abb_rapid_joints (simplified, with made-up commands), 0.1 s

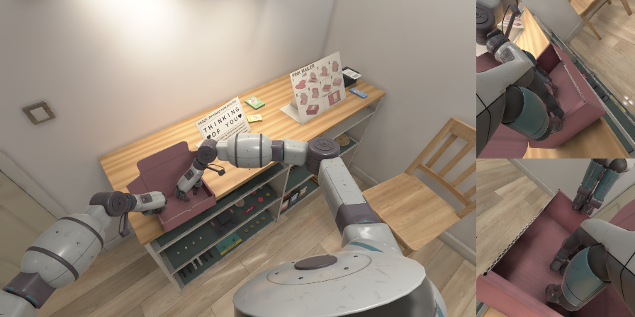R joints 106 38 -86 87 105 -55 -52, 777 -45 873, 11 2 -99, -1 100 2, 25, tips 20 36 152, 29 80 154, 6 83 155. L joints 126 48 -107 101 113 -42 -56, 749 115 939, 27 -1 -96, 3 100 0, 0, tips 20 -50 153, 30 -67 154, 6 -65 154. Torso joints 415. Base. Camera 137 139 1839, 54 -38 -75, -59 -81 -1
T_ROB_R: MoveAbsJ [106.1,37.9,-85.8,87.3,105.0,-54.8,-52.2], v10, fine, tool0;
T_ROB_R: g_MoveTo 25.2;
T_ROB_R: Set_thumb [20.4,35.9,152.0];
T_ROB_R: Set_index [28.6,80.1,153.8];
T_ROB_R: Set_middle [5.9,82.9,154.6];
T_ROB_L: MoveAbsJ [126.2,48.3,-107.2,100.6,112.7,-41.5,-56.5], v10, fine, tool0;
T_ROB_L: g_MoveTo 0.0;
T_ROB_L: Set_thumb [20.1,-50.0,152.7];
T_ROB_L: Set_index [29.8,-66.9,154.4];
T_ROB_L: Set_middle [5.9,-65.2,153.7];
Set_torso [415.2];
Set_base [0.0,0.0,0.0];

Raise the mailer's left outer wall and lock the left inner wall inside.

T_ROB_R: MoveAbsJ [105.1,37.4,-86.3,86.2,104.9,-54.8,-53.4], v150, fine, tool0;
T_ROB_R: g_MoveTo 29.4;
T_ROB_R: Set_thumb [21.4,32.5,153.0];
T_ROB_R: Set_index [29.3,82.1,154.8];
T_ROB_R: Set_middle [5.9,82.8,154.7];
T_ROB_L: MoveAbsJ [124.5,47.7,-107.5,99.2,112.8,-41.0,-57.9], v150, fine, tool0;
T_ROB_L: Set_thumb [22.2,-54.2,151.5];
T_ROB_L: Set_index [29.8,-63.0,153.0];
T_ROB_L: Set_middle [5.8,-65.4,153.6];
